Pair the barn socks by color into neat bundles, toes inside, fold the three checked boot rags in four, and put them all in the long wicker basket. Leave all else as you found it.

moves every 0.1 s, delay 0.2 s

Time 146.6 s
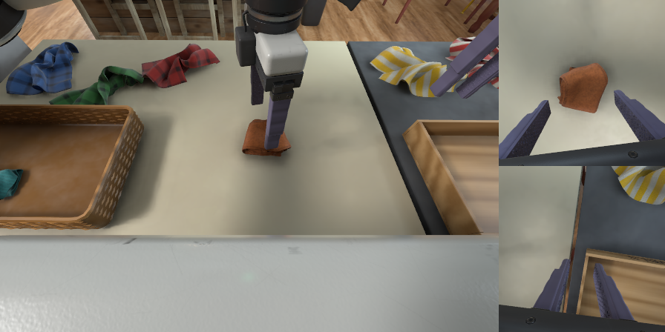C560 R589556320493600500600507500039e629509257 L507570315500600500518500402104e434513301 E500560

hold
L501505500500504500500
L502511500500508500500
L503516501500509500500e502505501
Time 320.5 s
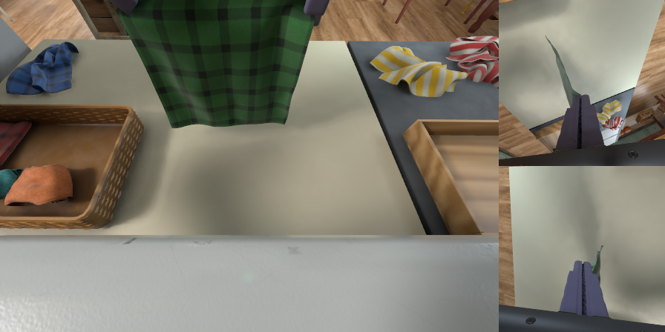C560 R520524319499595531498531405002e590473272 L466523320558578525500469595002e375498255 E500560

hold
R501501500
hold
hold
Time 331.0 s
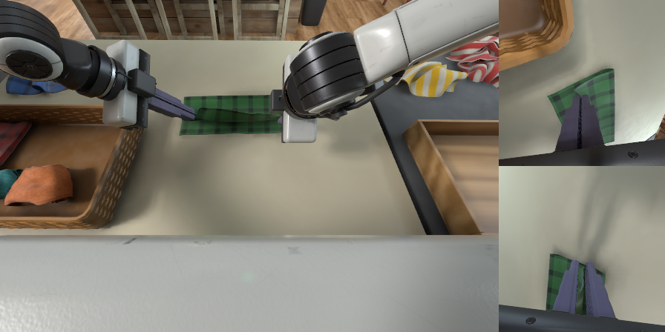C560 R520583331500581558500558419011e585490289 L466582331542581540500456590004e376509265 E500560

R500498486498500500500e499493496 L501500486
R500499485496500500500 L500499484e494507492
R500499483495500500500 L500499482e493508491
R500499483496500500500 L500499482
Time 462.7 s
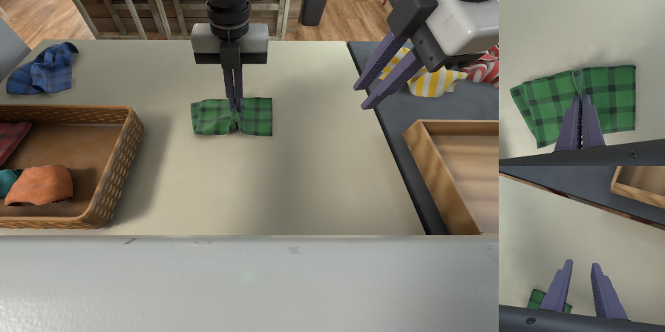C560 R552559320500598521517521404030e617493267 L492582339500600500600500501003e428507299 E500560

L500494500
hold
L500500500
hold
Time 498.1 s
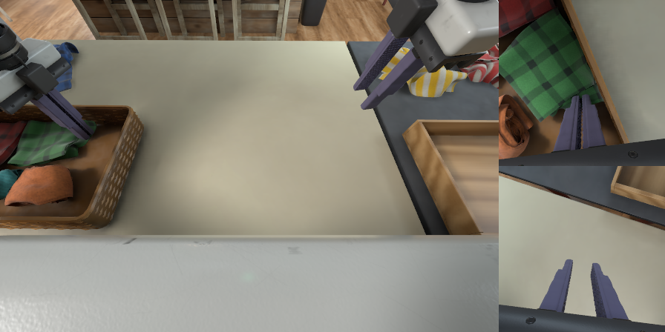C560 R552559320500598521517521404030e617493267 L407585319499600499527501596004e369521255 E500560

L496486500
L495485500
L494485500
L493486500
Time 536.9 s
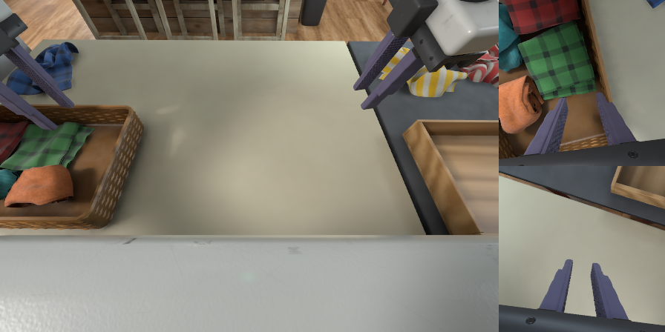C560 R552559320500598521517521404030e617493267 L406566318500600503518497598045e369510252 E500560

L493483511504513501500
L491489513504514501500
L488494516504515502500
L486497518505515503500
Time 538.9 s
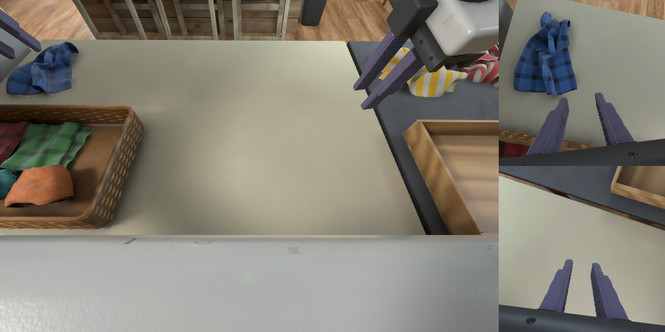C560 R552559320500598521517521404030e617493267 L379557355499592539596490526044e371512256 E500560

L494501508506511505500e497501495
L497500504504507503500
hold
hold
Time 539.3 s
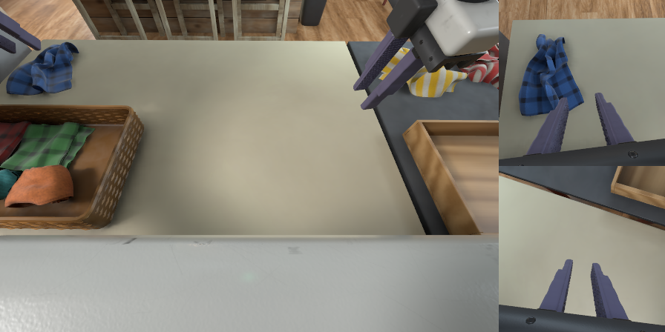C560 R552559320500598521517521404030e617493267 L376558360500588547600496508044e370513254 E500560

hold
L495503501496499500504
L489508501493499499508
L484512500492499499500
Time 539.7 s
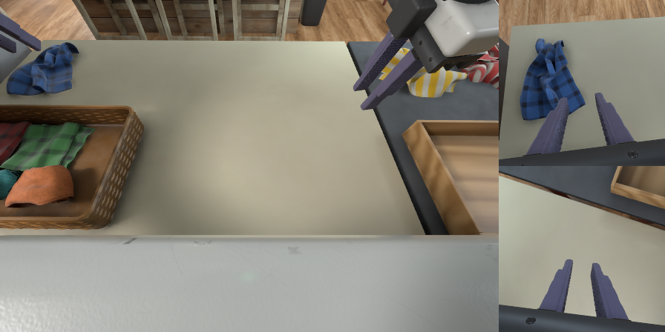C560 R552559320500598521517521404030e617493267 L375559360500589545600496508044e370512256 E500560

L479514500492499500506
L477515501492499500500
L477517500492499500504
L480517500492499500500
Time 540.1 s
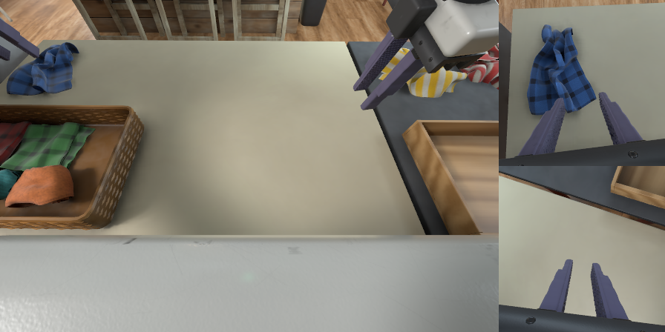C560 R552559320500598521517521404030e617493267 L367564360501594534599496510056e374512263 E500560

L484517501492498500500
L490517501493499501500
L494518500495500501500
L496519499495500501500
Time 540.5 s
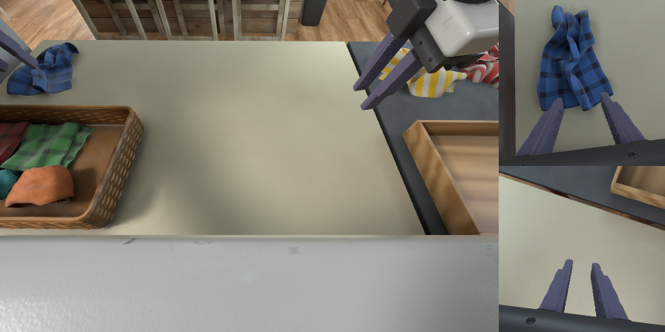C560 R552559320500598521517521404030e617493267 L360572360501597522599497511060e381514273 E500560

L497519500495499501500
L498516501495499500500
L498512500495500500500
L499507500
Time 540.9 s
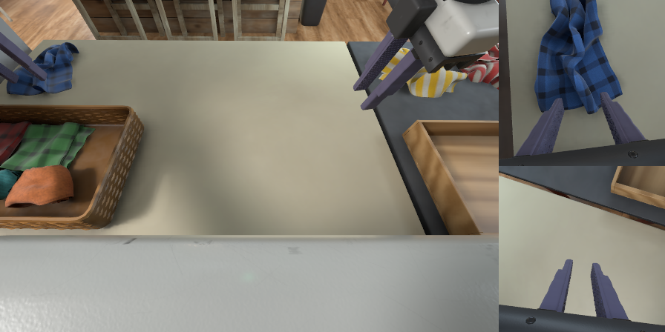C560 R552559320500598521517521404030e617493267 L358580360500599515599498512060e386518280 E500560

hold
hold
L500505500
L500511500
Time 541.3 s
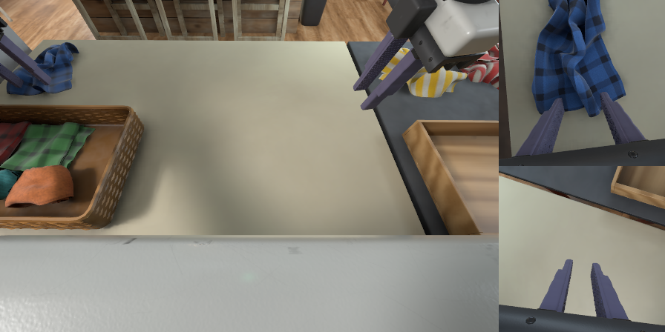C560 R552559320500598521517521404030e617493267 L358582360500599513599498512060e389519283 E500560

L500513500
L500511500
L500507500
hold
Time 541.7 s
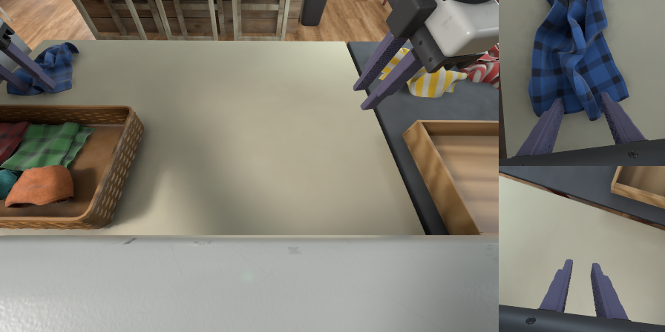C560 R552559320500598521517521404030e617493267 L358587360500599513599498512059e388521282 E500560

L500503500499500500493
hold
hold
L500502500500500499504
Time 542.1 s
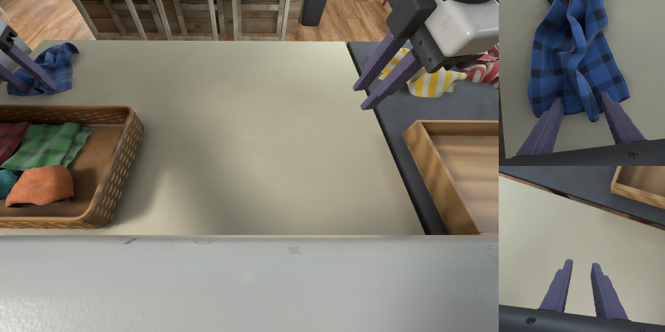C560 R552559320500598521517521404030e617493267 L358587360499599512599499512059e388521283 E500560

hold
hold
L501503500500500500492
hold
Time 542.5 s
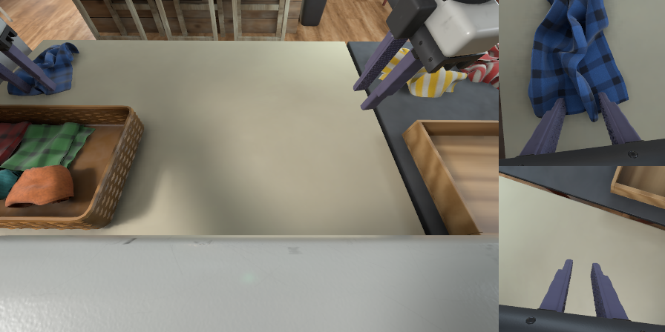C560 R552559320500598521517521404030e617493267 L358587360500599512599499512053e389521283 E500560

L502503500500500499490
L502502500500501499494
L502503501500501499490
L502503501
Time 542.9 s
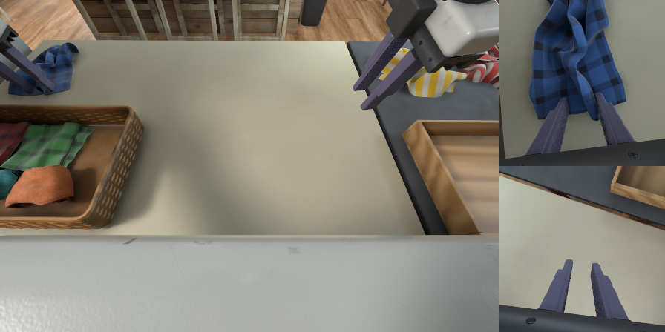C560 R552559321500598521517521404030e617493267 L359587360500599512599499512040e388521283 E500560

L503503500500500500493
L503503500
L503502500500500499493
hold
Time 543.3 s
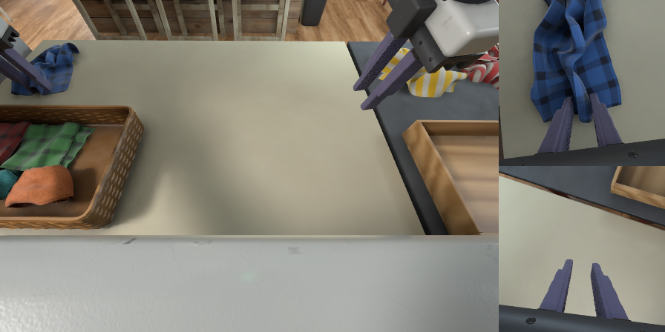C560 R552559321500598521517521404030e617493267 L359587360499599512599499512027e388521282 E500560

hold
L501503500500500500494
hold
hold
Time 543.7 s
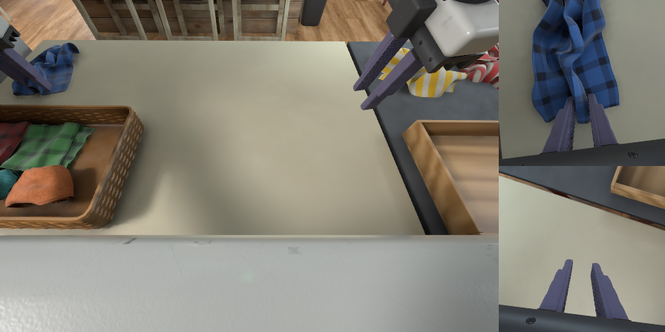C560 R552559321500598521517521404030e617493267 L360587360500599512599499512014e387521282 E500560

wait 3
L502503500500500499511
L504503501500500499521
L505503501
L506503501500500500531e499495499
L506503501e499495500
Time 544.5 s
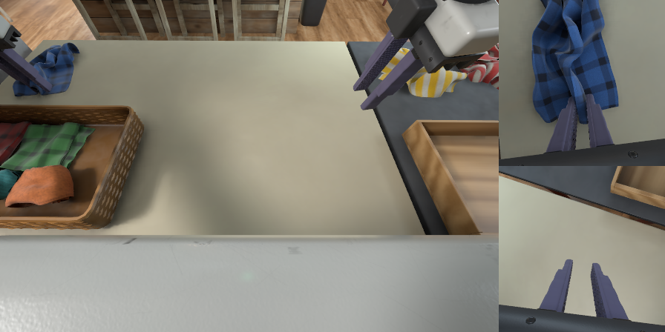C560 R552559321500598521517521404030e617493267 L361587360500599512599499512014e387521282 E500560

L508503501500500499540e498499499
L508503500500500499540
L507503500500500500536
L506503501
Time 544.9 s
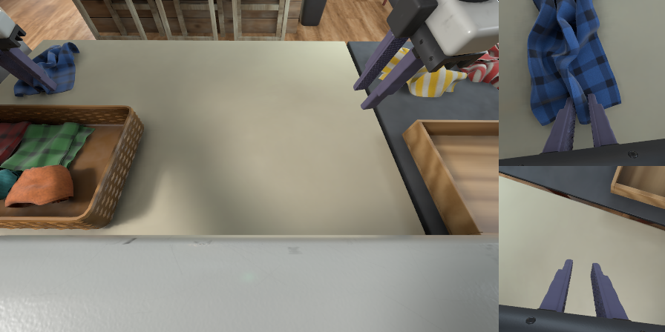C560 R552559321500598521517521404030e617493267 L364587361500599513599498512042e386519281 E500560

L508503501499500499522
L509503501
L508503500500500499516
L508503500
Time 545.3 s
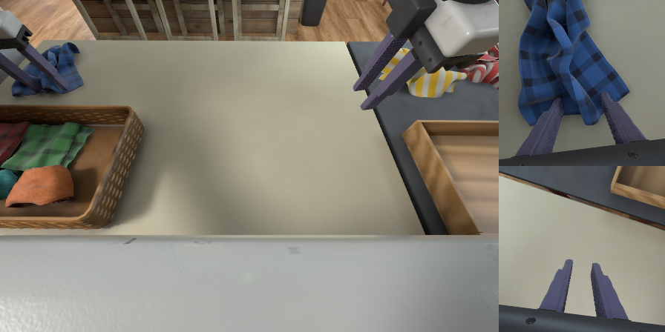C560 R552559320500598521517521404030e617493267 L367587361500599512599499512077e386519281 E500560

L507503501500500499510
L507503501
L506503500500500499510
L505503500
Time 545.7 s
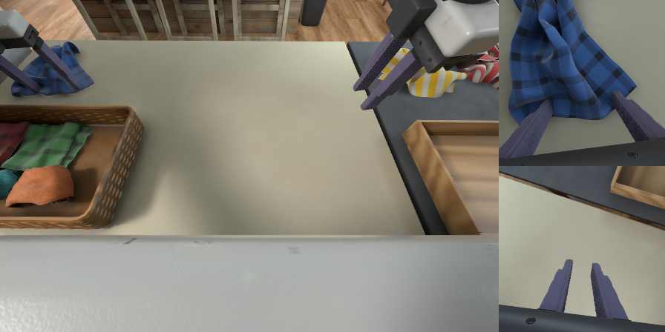C560 R552559320500598521517521404030e617493267 L370587362499599512599499512098e386518280 E500560

L503503500
L503503500
L502502500500500499490
L500499499500500499490
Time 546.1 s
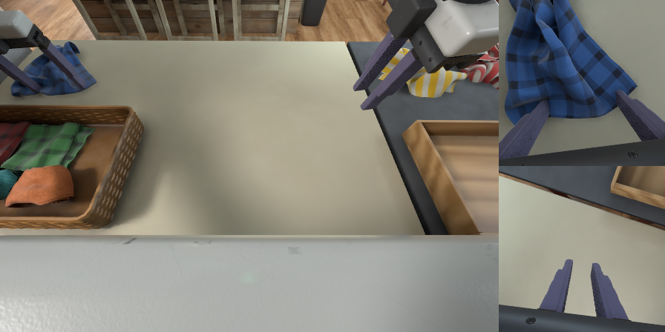C560 R552559321500598521517521404030e617493267 L371587362499599512599500512108e385518280 E500560

L497495498500500499490
L495491497
L494488497500500499468
L495489498
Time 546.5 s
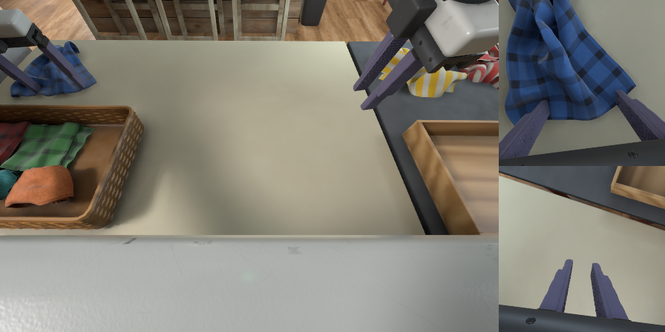C560 R552559320500598521517521404030e617493267 L371585361500599512599499512098e385517279 E500560

L496491498
L498495499
hold
hold
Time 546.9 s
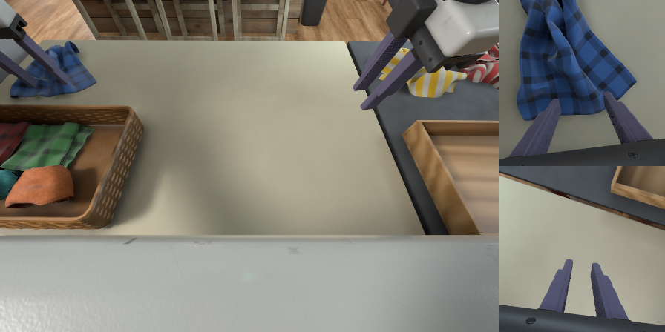C560 R552559320500598521517521404030e617493267 L368581360500599512599498512070e385516278 E500560

L499504498499502501487
L498507495498504501474
L497509494498505500500
L497510494498504500500
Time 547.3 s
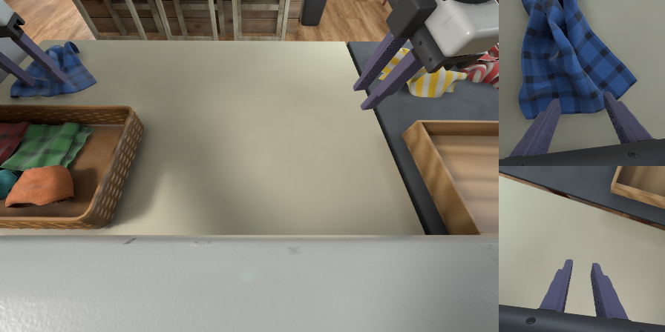C560 R552559320500598521517521404030e617493267 L368582359500599511599499510070e385517279 E500560

L498509496
L500508499499501500500
L500506500
L500505500
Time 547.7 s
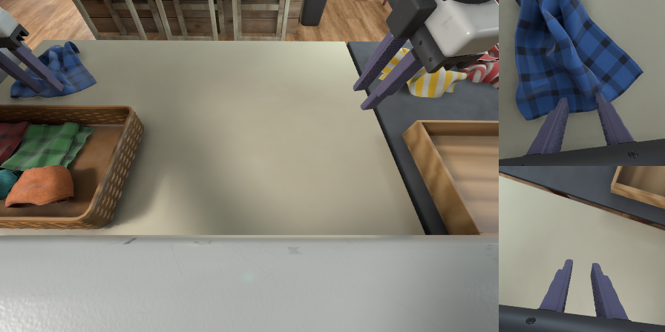C560 R552559320500598521517521404030e617493267 L367586357500600509600499506044e384518278 E500560

L500503500
hold
L500503500500500500494
hold
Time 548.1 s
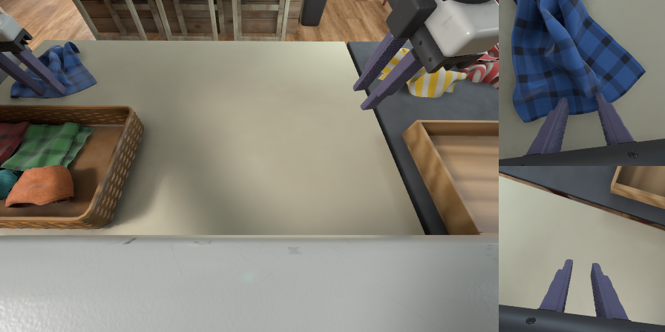C560 R552559321500598521517521404030e617493267 L367587358500600509600499505044e384519279 E500560

hold
hold
hold
hold
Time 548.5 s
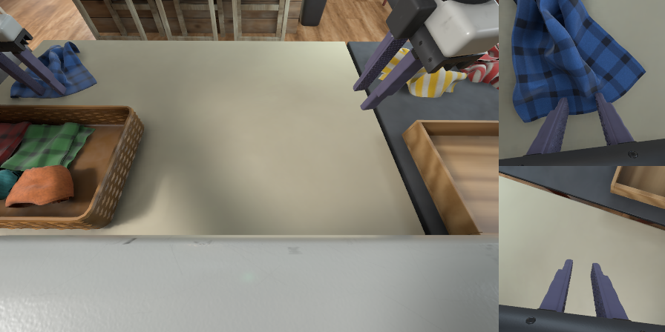C560 R552559320500598521517521404030e617493267 L367587358500600509600500505038e384519279 E500560

L500503500500500500495
hold
hold
L500503500500500500495
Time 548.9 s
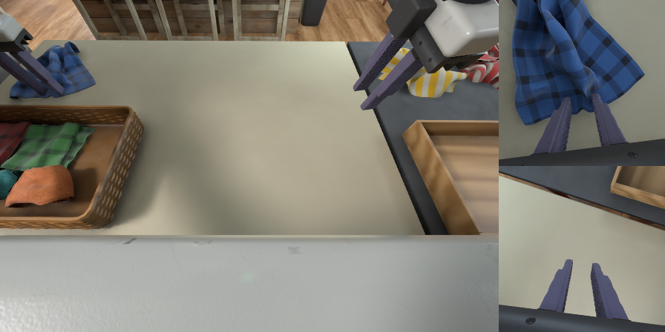C560 R552559321500598521517521404030e617493267 L367587358500600509600500505033e384519279 E500560

hold
hold
L500503500500500499494
hold
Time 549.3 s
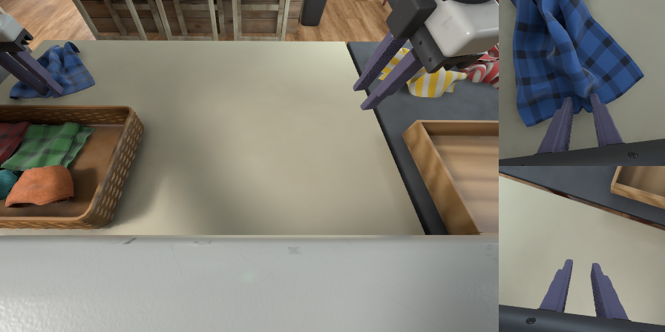C560 R552559321500598521517521404030e617493267 L367587358500600509600500505028e384519278 E500560

hold
L500503500500500500495
hold
hold
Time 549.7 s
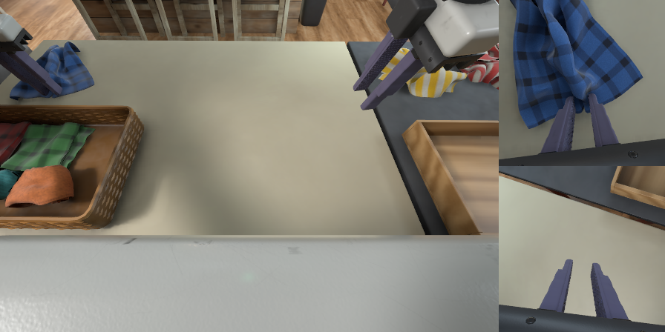C560 R552559321500598521517521404030e617493267 L367587358500600509600499505017e384519278 E500560

L500503500500500500495
hold
hold
L499503500500500500493
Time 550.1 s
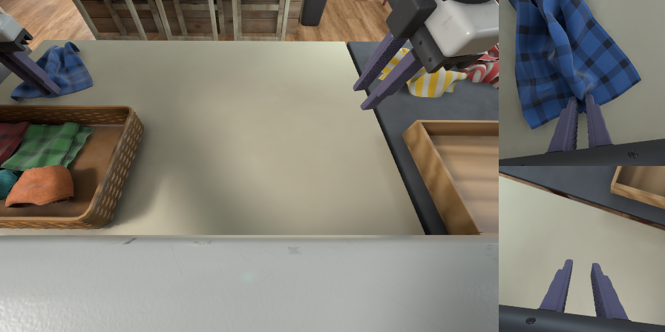C560 R552559321500598521517521404030e617493267 L367587358500600509600500505013e384519278 E500560

L499503500500500500493
hold
hold
hold
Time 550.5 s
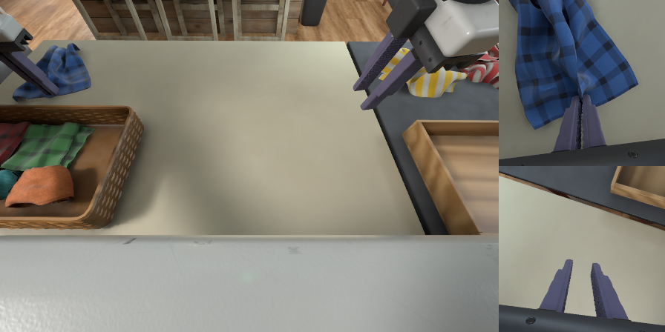C560 R552559321500598521517521404030e617493267 L367587358500600509600500505004e384519278 E500560

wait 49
L499494500
L499484499
L500474500e503488501
L500468500e505485500
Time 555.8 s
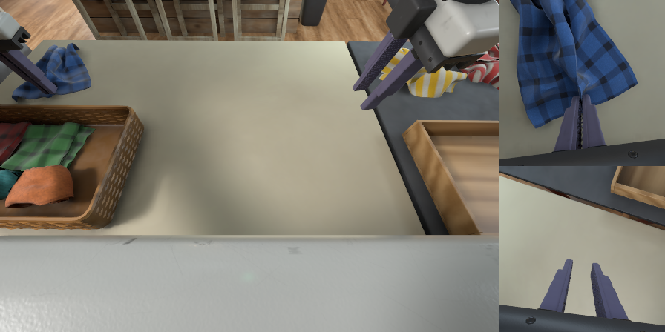C560 R552559320500598521517521404030e617493267 L367584357500600509600500505003e384517278 E500560

L501464499502501500500e500483495
L501462497505502500500
L501460496506502500500
L501458496506502500500
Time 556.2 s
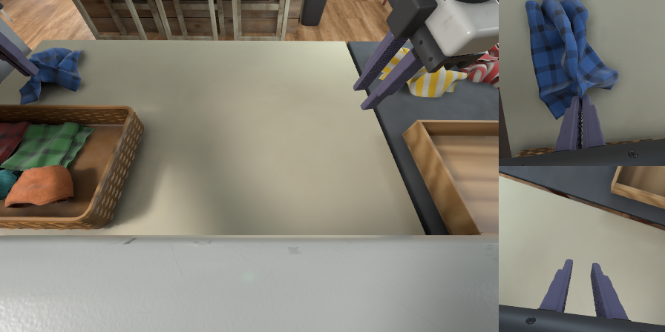C560 R552559320500598521517521404030e617493267 L367568357500599513600500503003e383510275 E500560

L502458496506502500500
L503457496506503501500
L505456495506506502500e497483487
L509456494506508502500e498483486
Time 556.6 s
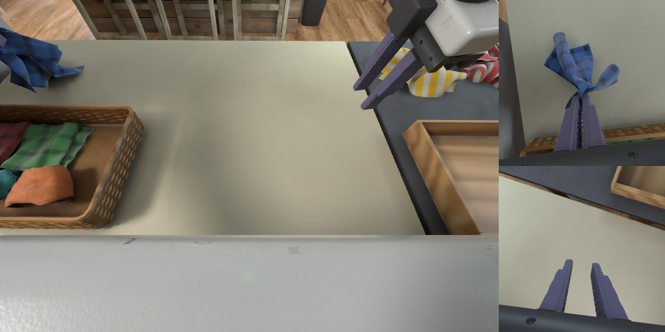C560 R552559320500598521517521404030e617493267 L368549355500597522600500500003e380505269 E500560

L512455493506510503500
L514456493506510503500
L516460493507510503500
L517466494506511503500
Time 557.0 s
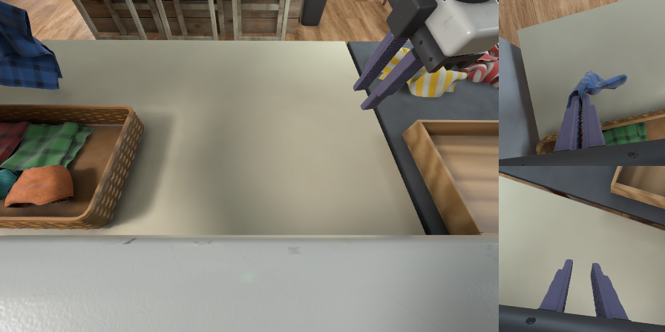C560 R552559320500598521517521404030e617493267 L373530352499595532599505486003e379498263 E500560

L521474497503513504500
L528482499501515505500e506489500
L534486499500516506500
L537486499500516506500
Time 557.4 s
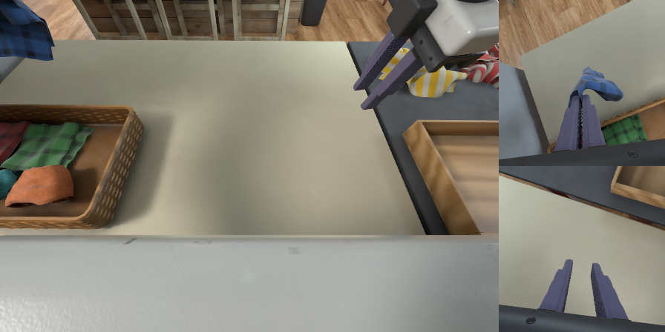C560 R552559320500598521517521404030e617493267 L383518350500593537594513468003e380494261 E500560

L540488500500516506500
L541489500500516506500
L542490499500516506500e512488506
L542492499500516506500
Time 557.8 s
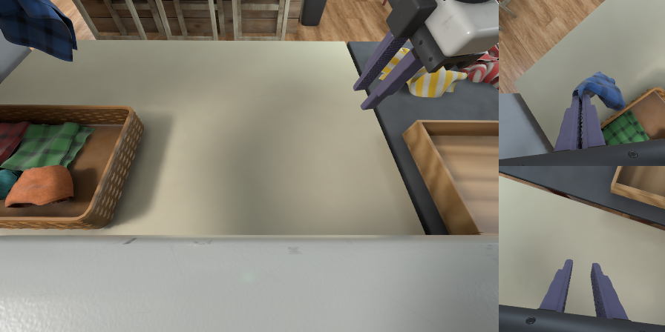C560 R552559320500598521517521404030e617493267 L400512350500593538581522446003e384490264 E500560

L542493499500516506500
L541495499499516506500
L541497498499515507500
L541499496498514507500e519489509
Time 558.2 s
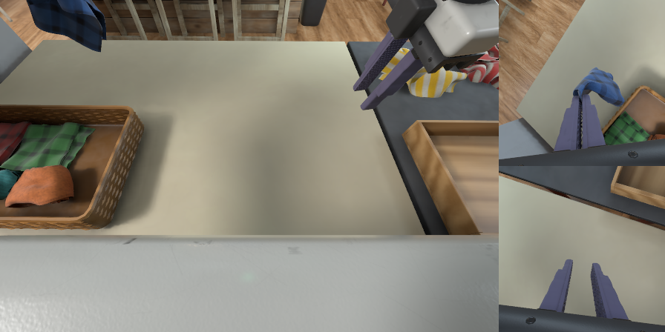C560 R552559320500598521517521404030e617493267 L418509350500593537563529428003e390486267 E500560

L542500494497514506500e521488509
L543500494497514506500
L543500493497513507500
L542500492497513507500
